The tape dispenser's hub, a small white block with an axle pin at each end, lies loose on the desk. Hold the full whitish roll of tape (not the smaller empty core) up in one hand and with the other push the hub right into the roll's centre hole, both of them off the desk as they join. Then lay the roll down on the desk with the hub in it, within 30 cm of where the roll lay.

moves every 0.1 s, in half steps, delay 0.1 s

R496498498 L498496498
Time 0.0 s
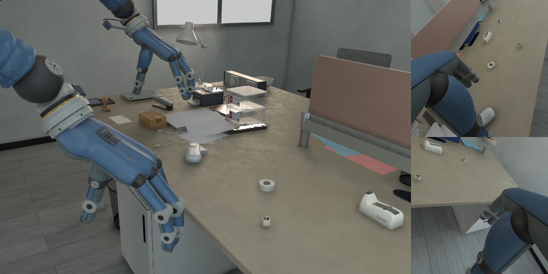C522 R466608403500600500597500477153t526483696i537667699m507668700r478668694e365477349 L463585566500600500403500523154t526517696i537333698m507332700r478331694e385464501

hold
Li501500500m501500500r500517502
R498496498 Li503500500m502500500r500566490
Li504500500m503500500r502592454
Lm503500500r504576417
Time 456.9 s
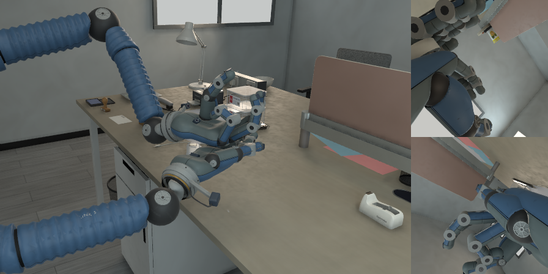C522 R519571475528415544544552573046t592665619i546729654m508746661r469731655e381610381 L524558474541415468426448543064t526470698i542380700m511380700r482435607e414528564

Rm500495505r500495506
R500456498507496512500 L499546512497500486500
R502456500509498512500r500494507 L498546510495500486500
R504454504508498510500 L496546504493498488500
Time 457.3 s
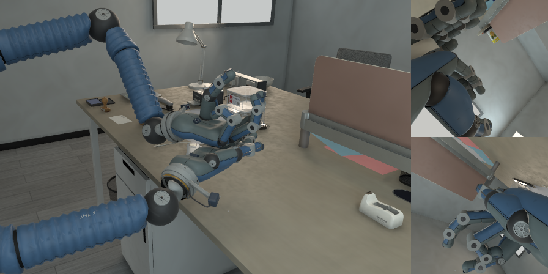C522 R518571475528414544543552574045t592665619i546729654m508744663r469732654e380611381 L524558474542414469426448543064t526470698i542380700m511380700r482435607e414528564

R504454506510500508500m501497504 L494546500492498490500
R504454508512500507500r500494508 L492546496490496492500
R502452510514502505500 L490546494488496493500
R503450512516502505500 L488544493486496493500
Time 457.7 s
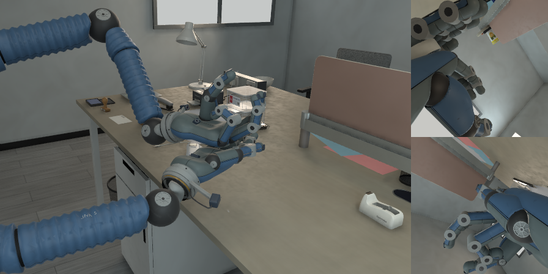C522 R519572475528414544543552574045t592665619i546729654m508744664r469732655e381610381 L524558474542414470426448542064t526470698i542380700m511380700r482435607e414529564

Rm500498502r500495506 L488542491484496495500
Rr500496504
Rm500499501 L492542492484498495500
R498446508514502505500r501496504 L492542494486498495500
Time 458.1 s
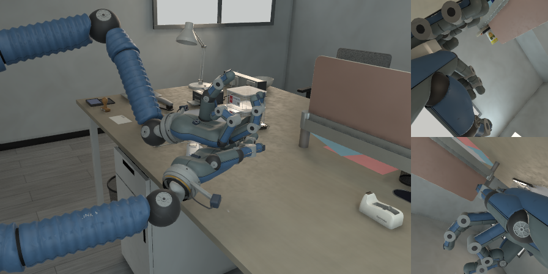C522 R519572475528415544543552574044t592665619i546729654m508743664r469730657e381610382 L524558474542414470425449542064t526470698i542380700m511380700r482435607e414529564

R498450506m499499501 L494544498488500493500
R498454504510500508500m499500501r500498503 L496548502490500492500
R498454502508500508500r500498502 L500548506492500490500
R496456500506498510500 L500548510495500488500
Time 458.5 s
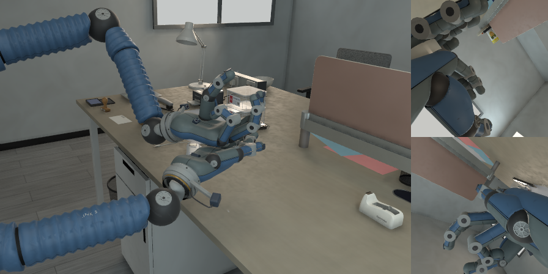C522 R519571475528414544543552574046t592665619i546729654m508746662r469731656e381610382 L524558474542415469426448543064t526470698i542380700m511380700r482435607e414529564

R496456498507498512500r500497503 L503546514497502486500
R496456496505498512500 L503546518499502484500
hold
hold
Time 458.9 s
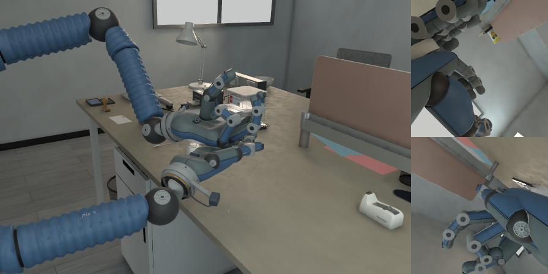C522 R518571475528415544543552574047t592665619i546729654m508747660r469731655e381611381 L524558474542415468426448543064t526470698i542380700m511380700r482435607e414528564

Rm500495506
R502456498504498510500 L501546514499500484500
R504460500506498510500m500495506 L498550510497500486500
R506460502508500510500m500494506 L496552506495498486500
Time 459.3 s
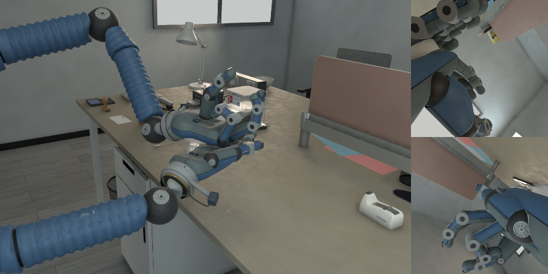C522 R518570475528414543543551574046t592665619i546729654m508746661r469731655e380611381 L524557474542415470426448543064t526470698i542380700m511380700r482435607e414528564

R506460504508500508500m500494506r501496505 L494552502493498488500
R504458508510500508500 L492550498490496490500
R504456510512502505500m500497504 L488550497488496493500
R504454510 L488548493486496493500
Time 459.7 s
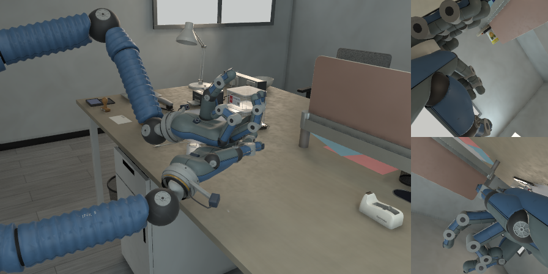C522 R519571475528414543543551575044t592665619i546729654m507742665r469731655e380611382 L525558474542414471426449543064t526470698i542380700m511380700r482435607e414529564

R504454510514504503500m500498503 L486548493484496495500
R502452510m501500501 L488548493
R500452508514502503500m501500500 L490548492486498495500
R500452506512502503500m501500500r500497504 L492548496
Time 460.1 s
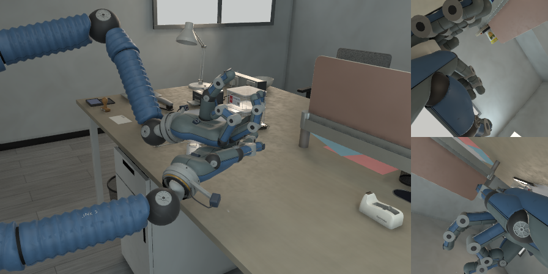C522 R519571475528414543543551574045t592665619i546729654m508744664r470731656e381610383 L524558474542414471425449542064t526470698i542380700m511380700r482435607e414529564

R498452502510502506500m501500500 L494546500488500493500
R498454500508500508500 L496548504492500492500
R498456498m500499501r500497504 L498548508494500490500
R498458496506498510500 L501548512497500488500
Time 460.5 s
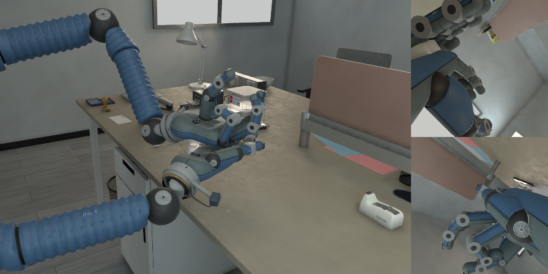C522 R519571475528414543543551574046t592665619i546729654m508745662r469731655e381610382 L524558473542414469426448543064t526470698i542380700m511380700r482435607e414529564

R500458496505498512500 L501550516499502486500
R500460496503498512500r500497504 L503550520501502484500
R500460494501498514500m499498502 L503550520501502482500
Rr500496504 L503550520501502482500
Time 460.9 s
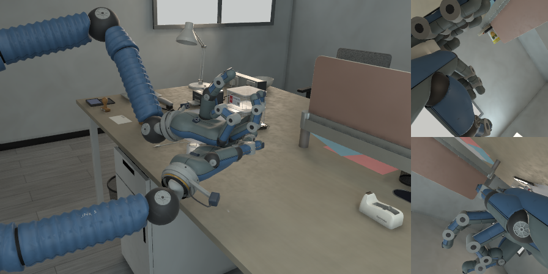C522 R518570475528414543544551574046t592665619i546729654m508745662r469734652e380610382 L524557473542415469426448543064t526470698i542380700m511380700r482435607e414528564

R502462496501496512500r501496505
R502462498503496512500m500497503r501495506 L501552516501500482500
R504462502505496512500m500497504r501493508 L501550514499500484500
R504460504504498510500m500497504 L496550508495498486500
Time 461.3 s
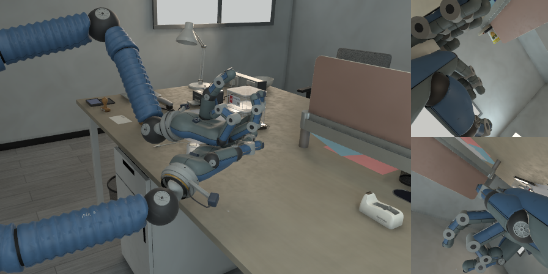C522 R518570475528414542544550574045t592665619i546729654m507745662r469734652e380611382 L524558474543415470426448543064t526470698i542380700m511380700r482435607e414528564

R504458506506500510500r501492509 L494550504493498488500
R504458506508500508500 L492550500491496488500
R504456508510500508500 L490550496490496490500
R504456508512502505500m501498503 L490550494488496493500
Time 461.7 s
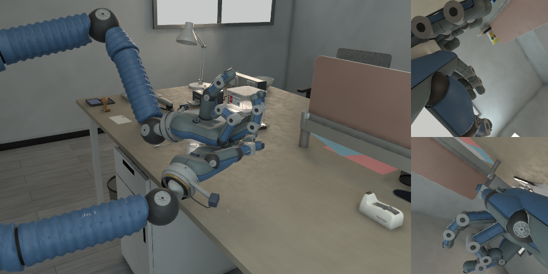C522 R519571475528414542543551575045t592665619i546729654m507744663r470729657e380611383 L524558474543414471426448543064t526470698i542380700m511380700r482435607e414529564

R504454508r501497504 L490548494486496493500
hold
Rm500498502r500498503
R502454504512502505500 L492548496486498493500
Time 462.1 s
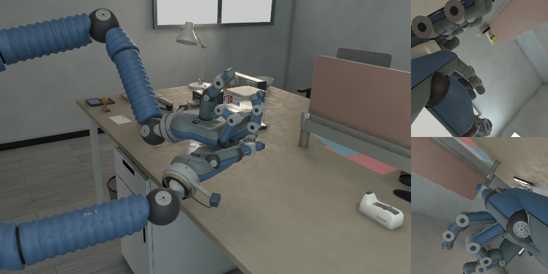C522 R519571475528414543543551574045t592665619i546729654m508744663r470730657e381610383 L524558474542414471425449542064t526470698i542380700m511380700r482435607e414529564

R500454502510502506500m500499501r500497503 L492548500490500492500
R500454500510500508500r500498502 L494548504492500490500
R500456498508500508500r500497503 L496548508492500490500
Rm500499501 L496550508492500490500
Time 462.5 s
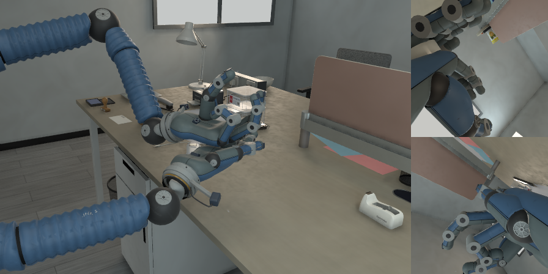C522 R519570475528414543543551574045t592665619i546729654m508744663r469731655e381610383 L524558474542414469425449543064t526470698i542380700m511380700r482435607e414529564

Rr500497503
hold
L496550506
Rr501497504
R502458502
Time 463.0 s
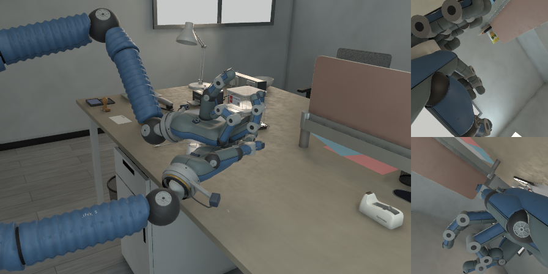C522 R519570475527414542543550575045t592665619i546729654m508745662r469731655e381610383 L524558474542414470426449543064t526470698i542380700m511380700r482435607e414529564

hold
R502458502506500510500r500497504
R500458500504498510500 L498550510497500488500
R500458498503498512500 L501550512501502486500
R500458496 L501548516503502484500
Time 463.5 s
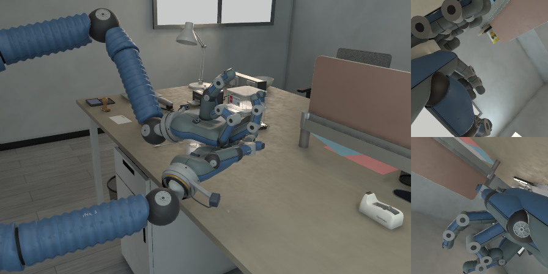C522 R519571475528414543543551574046t592665619i546729654m508745662r469732654e380610383 L524558474542415470426448543064t526470698i542380700m511380700r482435607e414529564

R500460496501498512500m499498503 L503548520503502484500
R500462496501496512500 L503550520503502484500
Rm500497504r501495506
R502462496501496512500m500496505 L501552518503500484500
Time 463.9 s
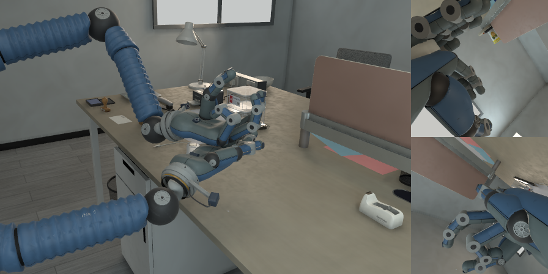C522 R518570475528414542544551574046t592665619i546729654m507747660r469732654e380611382 L524558473543415470427448544064t526470698i542380700m511380700r482435607e414528564

R502460498503496512500m500495505 L501552516501500484500
R504460502504498510500m500495505 L499552512499500486500
R504458504r501495506 L496552508497498488500
R504458506506500508500m500497504 L492550504495498488500
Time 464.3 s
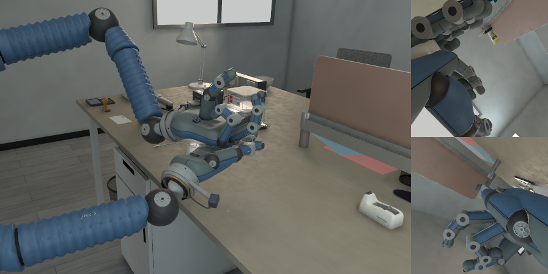C522 R519570475528413542544550575045t592665619i546729654m508743663r469732654e380611383 L525558474543415471427448543064t526470698i542380700m511380700r482435607e414529564

R504456508508500506500 L490550498492496490500
R504456508510502506500m500498503r501495506 L488550497490496492500
Rm500499502 L488550495488496493500
R504454508512502505500m500499501 L488550495
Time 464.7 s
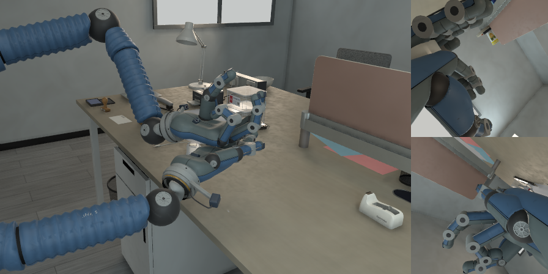C522 R519571475528414542543551575045t592665619i546729654m507743664r470730656e380610383 L525558474543415471426448542064t526470698i542380700m511380700r482435607e414529564

Rm500499501
R502454504512502503500 L490550498488498495500
R500454502510502506500m501500500r500497503 L492550500488500495500
R500454500508502506500 L494548504490500492500
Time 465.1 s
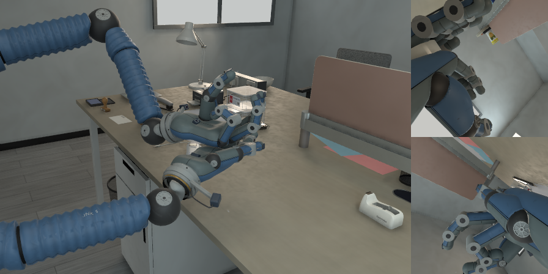C522 R519571476528414543543551575045t592665619i546729654m507744664r470730657e381610383 L524558473542415470425448542064t526470698i542380700m511380700r482435607e414529564

R500454498506500508500 L496548508494500490500
R500456496m500499501r500498502 L499548512497500488500
R500458496504498510500 L501550516499502488500
R500460494503498512500 L501550518501502486500
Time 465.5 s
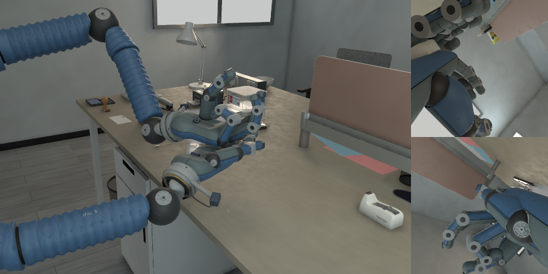C522 R519570475527414543543551575046t592665619i546729654m508746661r469731655e381610383 L524558473542415469426448543064t526470698i542380700m511380700r482435607e414529564

R500462494501498512500r501497504 L503550520503502484500
R500462494m500497504 L503550520503502484500
hold
Rm500496505 L501552518503502484500
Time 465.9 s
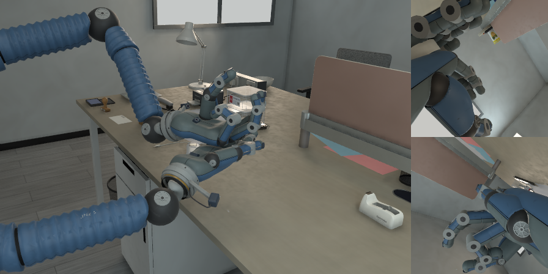C522 R518570475528414542544550575046t592665619i546729654m508747660r470732654e380611383 L524558473543415469427447543064t526470698i542380700m511380700r482435607e414528564

R502460500501496512500m499495506 L499550516501500484500
R504460502502498510500r500496506 L497550512499498486500
R504460504504498510500r500495506 L496552508497498488500
R504458506506500508500m500496505 L494552504493498488500
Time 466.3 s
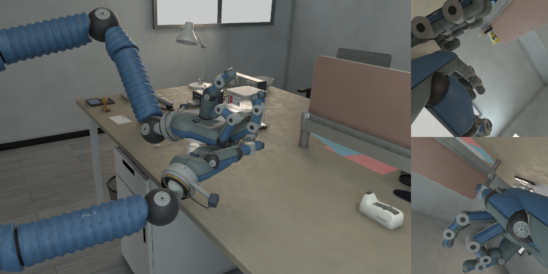C522 R519570475528413542544550575045t592665619i546729654m507745663r469733653e380611383 L525558474544415471427448543064t526470698i542380700m511380700r482435607e414528565

R504458506508500506500 L490552500492498490500
R504456508510500506500 L490550496490496490500
R504454508m500498502r501497504 L488550495488496493500
R504454508512502505500
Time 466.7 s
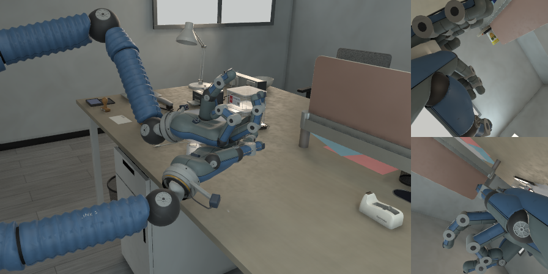C522 R519571475528414542543550575045t592665619i546729654m507743664r469730656e380610383 L524558474543415471426448543064t526470698i542380700m511380700r482435607e414529564

Rm501499501r501497503
R502454506512502503500 L490550498488498495500
R500454504510502506500m501500500r501498503 L492548500490498494500
R500454500508502506500 L494548504492500492500
